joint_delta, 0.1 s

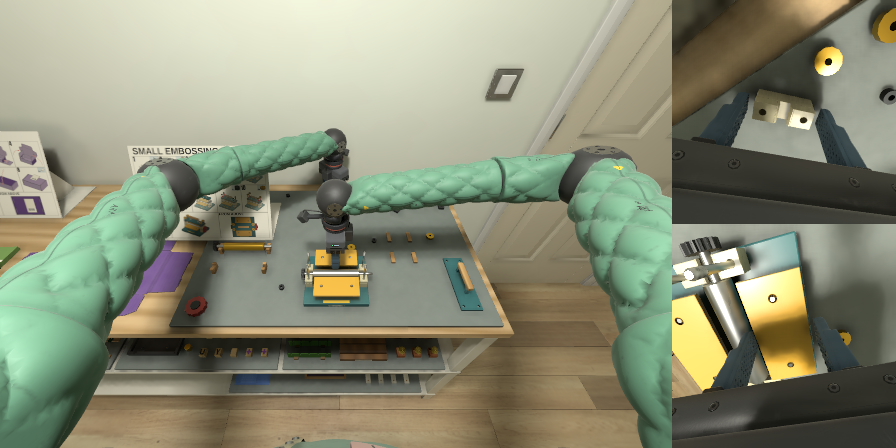R joints 82 31 -100 118 -103 81 -1, 610 1 77, 0 0 -100, 100 0 0, 61. L joints 77 16 -90 65 79 -81 5, 947 8 39, 0 0 -100, -71 -71 0, 72. Torso joints 703. Base. Camera 149 -1 664, 71 0 -71, 0 -100 0

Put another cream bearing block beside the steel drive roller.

L500500500501500500501471 B500500500
